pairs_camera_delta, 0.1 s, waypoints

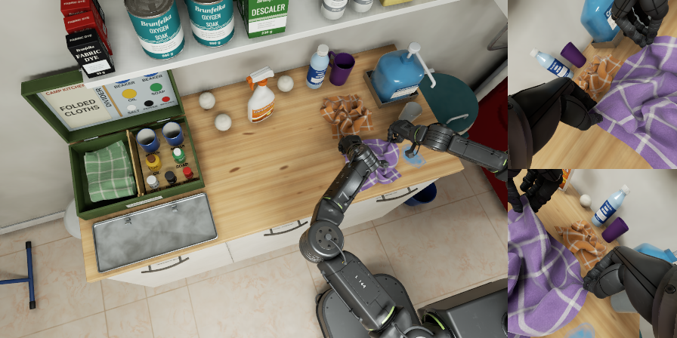R 485 -108 1233, -3 32 95, -52 -81 26, 0, tips 13 31 104, 17 38 104, 5 39 106, -10 39 102, -23 40 92. L 335 -61 1212, -1 32 95, -4 95 -32, 0, tips 13 -27 104, 18 -40 105, 2 -39 106, -11 -38 102, -23 -40 92. Base. Camera 2077, 1 -37 -93

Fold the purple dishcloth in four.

R: position x=+1 y=-1 z=-44 rotation rx=+3.6 ry=-1.8 rz=+1.4 thumb thumb_x=+4 thumb_y=+24 thumb_z=-11 index index_x=-2 index_y=-13 index_z=-6 middle middle_x=-1 middle_y=-8 middle_z=-4 ring ring_x=+0 ring_y=+0 ring_z=+0 little little_x=+0 little_y=+1 little_z=+0 | L: position x=-12 y=+0 z=-44 rotation rx=+4.1 ry=-0.1 rz=-1.5 thumb thumb_x=+4 thumb_y=-27 thumb_z=-12 index index_x=-2 index_y=+16 index_z=-8 middle middle_x=+2 middle_y=+8 middle_z=-5 ring ring_x=+0 ring_y=+0 ring_z=+0 little little_x=-1 little_y=+0 little_z=+0 | base forward=+0 left=-1 turn_left=+0.0
